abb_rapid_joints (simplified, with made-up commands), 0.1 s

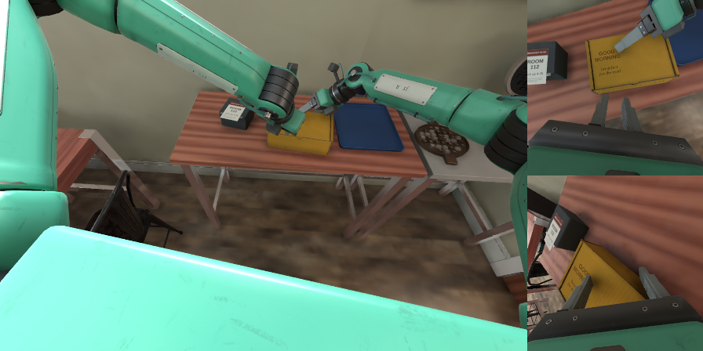R joints 88 21 -102 64 -51 50 -14, 747 -8 62, 7 66 -75, 67 -59 -46, 81. L joints 121 21 -125 116 -109 57 82, 583 53 133, 53 -5 -85, -31 -94 -14, 24. Torso joints 439. Base. Camera 126 14 534, 57 12 -81, 20 -98 0
T_ROB_R: MoveAbsJ [88.3,21.1,-102.0,64.2,-51.3,49.7,-13.6], v10, fine, tool0;
T_ROB_R: g_MoveTo 81.4;
T_ROB_L: MoveAbsJ [120.6,20.9,-124.6,116.3,-109.3,56.9,81.7], v10, fine, tool0;
T_ROB_L: g_MoveTo 24.0;
Set_torso [439.0];
Set_base [0.0,0.0,0.0];

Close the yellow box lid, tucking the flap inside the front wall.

T_ROB_R: MoveAbsJ [88.3,21.0,-102.5,64.3,-51.8,49.5,-13.5], v30, fine, tool0;
T_ROB_R: g_MoveTo 80.5;
T_ROB_L: MoveAbsJ [122.4,24.8,-127.4,120.3,-117.6,55.5,77.9], v200, fine, tool0;
